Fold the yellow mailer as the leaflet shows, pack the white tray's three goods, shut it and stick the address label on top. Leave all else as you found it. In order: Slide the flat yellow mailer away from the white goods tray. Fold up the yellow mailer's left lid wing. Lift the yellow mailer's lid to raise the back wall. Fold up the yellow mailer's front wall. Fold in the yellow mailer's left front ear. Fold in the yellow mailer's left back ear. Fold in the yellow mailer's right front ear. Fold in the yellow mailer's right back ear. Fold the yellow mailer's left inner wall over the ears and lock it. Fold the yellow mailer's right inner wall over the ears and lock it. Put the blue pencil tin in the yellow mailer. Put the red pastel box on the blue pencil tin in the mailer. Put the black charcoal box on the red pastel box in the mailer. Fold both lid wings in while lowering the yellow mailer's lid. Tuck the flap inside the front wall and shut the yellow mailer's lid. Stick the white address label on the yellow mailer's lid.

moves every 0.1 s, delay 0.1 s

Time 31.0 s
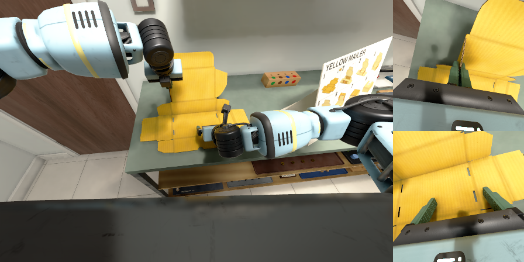C556 R516616336491567574599499513110e596559297 L472583356493586551599500514003e407525295 E499555

L510507456509502500500e493496496
L510513458510502501500e500498500
L510518459510502501500
L510524462510502501500
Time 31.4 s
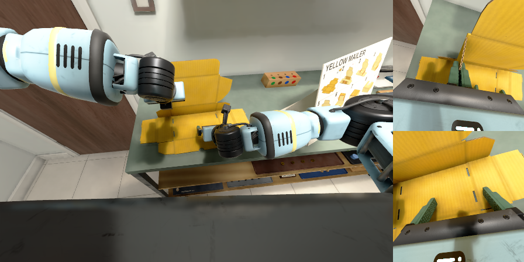C556 R516616336491567574599498513110e596559297 L474586338490575566599500514003e406525295 E499555

L510528466511502501500
L509535469510502500500
L508537474508502500500e524528510
L507526485504502499500
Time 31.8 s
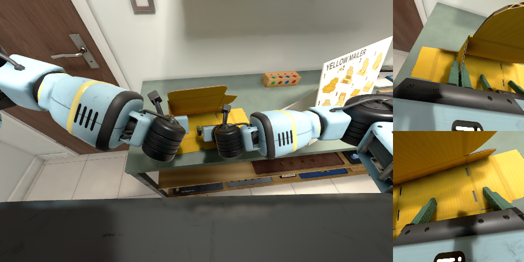C556 R516616336492567574599498513110e595559297 L476597324487560579599502515003e417535300 E499555

L505512495
hold
L503504500497503498500
hold
